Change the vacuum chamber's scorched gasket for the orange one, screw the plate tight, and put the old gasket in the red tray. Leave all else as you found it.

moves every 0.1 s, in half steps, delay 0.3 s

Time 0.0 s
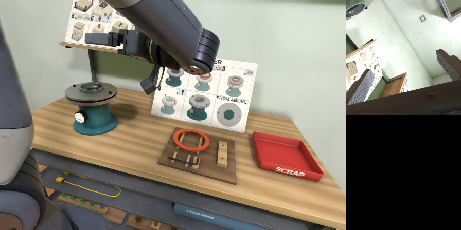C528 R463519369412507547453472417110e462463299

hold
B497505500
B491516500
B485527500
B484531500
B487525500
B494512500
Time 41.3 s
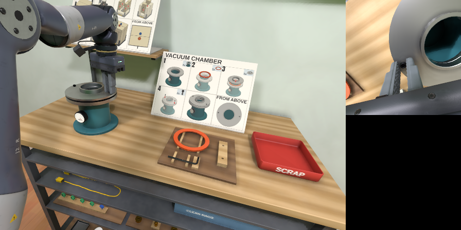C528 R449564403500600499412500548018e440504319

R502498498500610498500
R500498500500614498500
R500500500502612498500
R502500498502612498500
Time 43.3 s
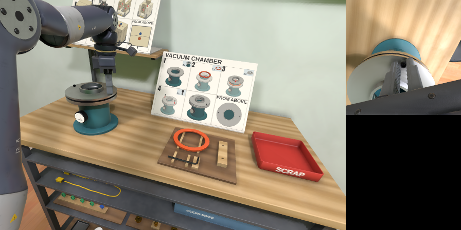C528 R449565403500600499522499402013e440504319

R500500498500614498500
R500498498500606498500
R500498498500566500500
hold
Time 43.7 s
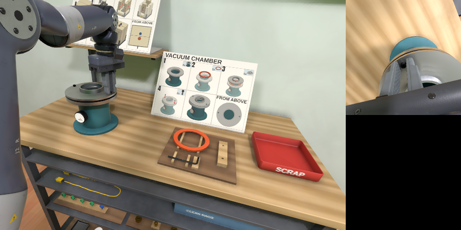C528 R449565403500600499441499420013e440504319

hold
hold
R500500500502490500486
R500500500502474500500
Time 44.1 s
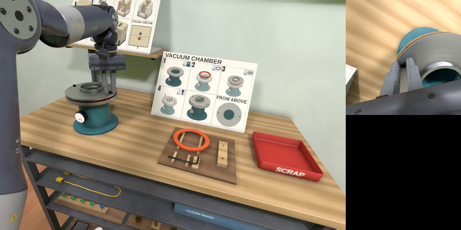C528 R449565403499600499414499449013e440504319

R500498498500440500500
R500498498498406500500
R500498498498390502500
R500498498500386502500
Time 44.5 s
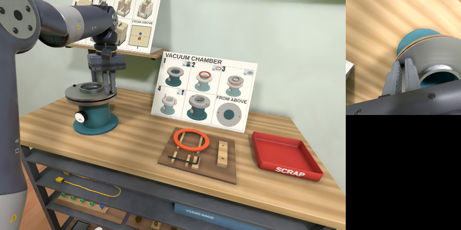C528 R449565403500600500423500437009e440504319

R500498498500386502500
R500498498500386502500
R500498500498388502500
R500498500498388502500
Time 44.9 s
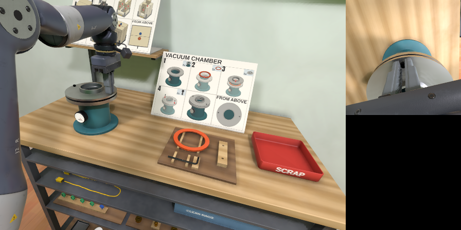C528 R449565403500600500495500400008e440504319

R500498500500388502500
R500498500500386502500
R500498500500386502500
R500498500500388502500
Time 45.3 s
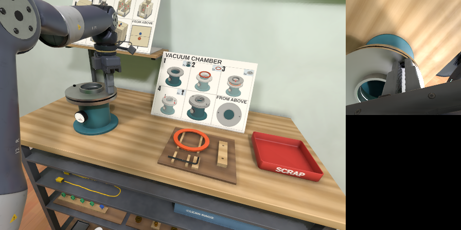C528 R449565403500600499572500431008e440504319

R500498500500388502500
R500498500500388502500
R500498500500386502500
R500498500500386502500
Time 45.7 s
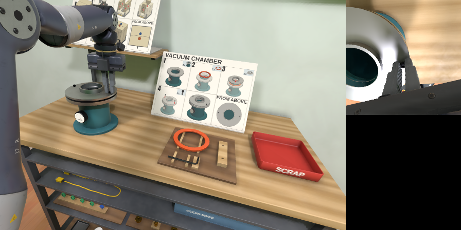C528 R449564403500600499600500509008e440504319

R500498500500386502500
R500498500500388502500
R500498500500388502500
R500498500498388502500
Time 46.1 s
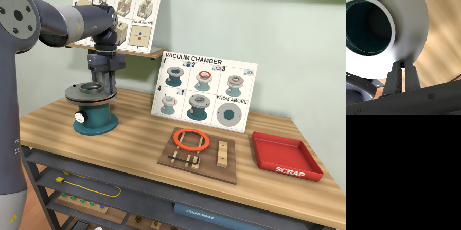C528 R449564403500600500557500582008e440504319

R500498498498386502500
R500498498500388502500
R500498498500388502500
R500498498500394502500
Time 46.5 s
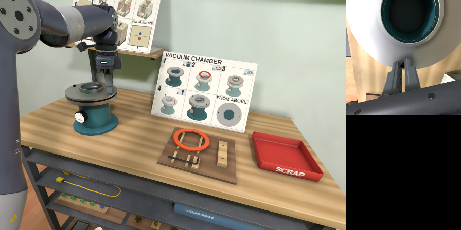C528 R449564403500600499475501597008e440504319

R500498498500434502500
hold
hold
R500498498500500500500
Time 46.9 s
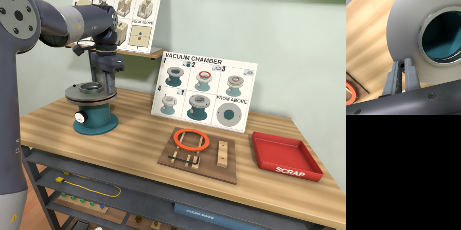C528 R449564403500600500414500551008e440504319

R500498498500500500515
R500498498500510500505
R500498498500526500500
R500498498500560500500
R502500500500594500500
